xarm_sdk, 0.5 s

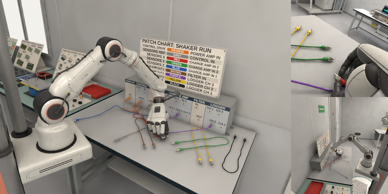R 611 -122 0, 14 -24 -96, -79 -62 4, 7, tips 26 46 156, 25 87 157, 9 61 105, -14 57 94, -31 56 84. Base. Camera -87 -875 705, 53 74 -41, 82 -58 3
arm.set_servo_cartesian([610.9, -122.4, -0.1, 177.5, -15.9, -51.1])
arm.set_gripper_position(44)
arm.move_thumb(25.6, 46.0, 155.7)
arm.move_index(24.8, 87.2, 157.1)
arm.move_middle(9.3, 61.4, 104.7)
arm.move_ring(-14.2, 56.9, 93.8)
arm.move_little(-30.6, 55.7, 84.3)
base.move(0.0, 0.0, 0.0)

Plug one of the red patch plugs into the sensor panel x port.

arm.set_servo_cartesian([606.2, -112.0, -1.1, 177.3, -15.8, -51.0])
arm.move_thumb(22.9, 45.6, 154.8)
arm.move_index(24.5, 86.7, 156.9)
arm.move_middle(9.2, 61.4, 104.1)
arm.move_ring(-14.3, 56.8, 93.9)
arm.move_little(-29.9, 55.2, 83.9)
base.move(0.1, 0.0, 0.0)
